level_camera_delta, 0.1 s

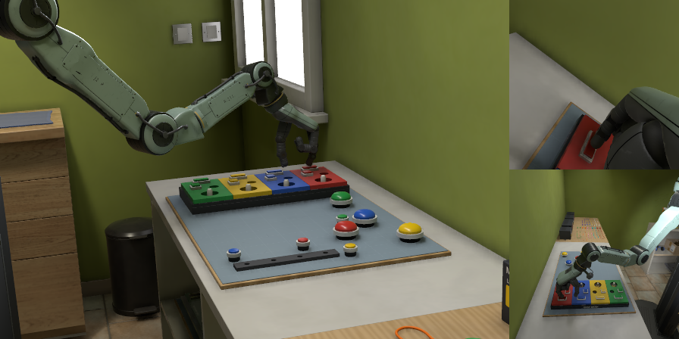R 91 487 2092, -7 100 -1, 97 7 25, 31, tips 19 20 149, 20 89 150, 8 52 89, -13 49 79. Base. Camera 572, -1 24 97, 100 5 0

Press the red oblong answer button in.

R497497500498500504505t500499500i500510501m500500500r500500500 B500500500
